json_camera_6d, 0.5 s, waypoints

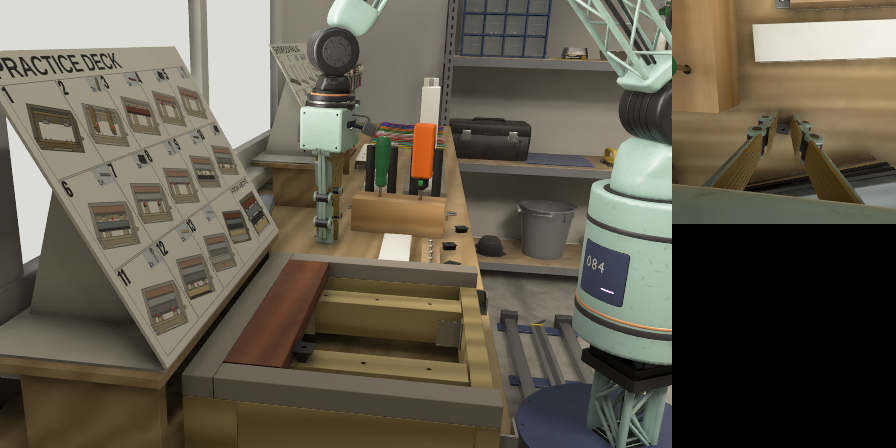R -16 10 1258, -3 96 28, -31 26 -91, 26. Base. Camera 388, 3 -96 -28
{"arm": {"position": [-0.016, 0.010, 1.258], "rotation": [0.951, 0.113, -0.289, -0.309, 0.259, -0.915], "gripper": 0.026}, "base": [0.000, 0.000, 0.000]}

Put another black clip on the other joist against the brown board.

{"arm": {"position": [-0.015, -0.008, 1.246], "rotation": [0.952, 0.113, -0.286, -0.306, 0.256, -0.917], "gripper": 0.000}, "base": [0.000, 0.000, 0.000]}
